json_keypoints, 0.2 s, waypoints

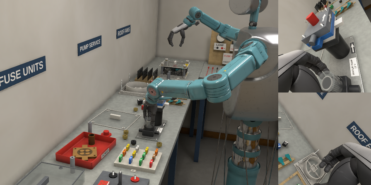R 473 -339 345, 1 0 -100, 97 26 0, 36, tips 14 21 124, 24 72 125, 6 73 125. L 485 295 81, -1 2 -100, -55 83 2, 41, tips 16 -19 124, 24 -75 125, 6 -75 125. Base. Camera 190 1695 699, 23 -92 -32, -97 -26 4
{"right": {"points": [472.2, -339.1, 465.0, 445.7, -346.6, 344.9, 499.9, -332.2, 345.2], "thumb": [14.5, 21.5, 124.1], "index": [23.8, 72.5, 125.1], "middle": [6.3, 72.7, 125.3]}, "left": {"points": [486.2, 292.8, 201.4, 468.3, 320.1, 82.0, 501.9, 269.8, 80.8], "thumb": [15.8, -19.2, 124.2], "index": [24.3, -74.8, 125.2], "middle": [6.4, -74.6, 125.2]}, "base": [0.0, 0.0, 0.000]}

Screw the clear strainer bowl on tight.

{"right": {"points": [472.4, -338.8, 465.0, 446.0, -346.4, 344.9, 500.1, -331.9, 345.1], "thumb": [14.6, 21.2, 124.1], "middle": [6.3, 72.8, 125.3]}, "left": {"points": [486.6, 292.0, 200.5, 481.5, 317.3, 81.1, 488.7, 272.7, 79.9], "thumb": [17.8, -56.2, 112.2], "index": [21.3, -54.8, 121.2], "middle": [5.4, -56.6, 119.2]}}
